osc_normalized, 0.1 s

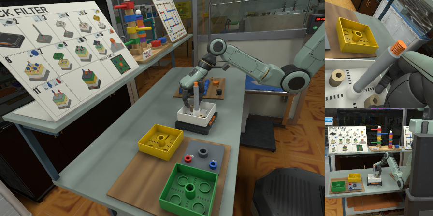R 612 254 83, 0 1 -100, 69 72 1, 16, tips 20 32 148, 21 79 150, 8 54 76, -14 51 67. Base. Camera 316 914 494, 50 -70 -50, -85 -52 -12

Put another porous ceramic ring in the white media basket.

[0.011, -0.023, 0.062, 0.000, 0.000, -0.021, 0.70, 0.001, -0.009, -0.001, -0.003, 0.012, 0.000, 0.000, -0.006, 0.025, 0.000, -0.003, 0.016, 0.000, 0.000, 0.000]
